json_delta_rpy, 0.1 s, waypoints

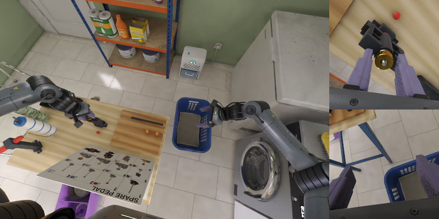R 498 -136 94, -3 65 -76, 99 -8 -11, 94. L 342 463 150, 0 0 -100, -51 86 0, 36. Base. Camera 214 13 844, 35 8 -93, 23 -97 0

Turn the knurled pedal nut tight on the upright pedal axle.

{"right": {"position": {"x": 0.2, "y": -0.1, "z": 0.6}}, "left": {"position": {"x": 0.0, "y": -0.4, "z": -0.4}, "rotation": {"roll": 0.1, "pitch": 0.0, "yaw": -17.0}, "grip": 0.17}, "base": {"forward": 0.1, "left": -0.1, "turn_left": 0.0}}
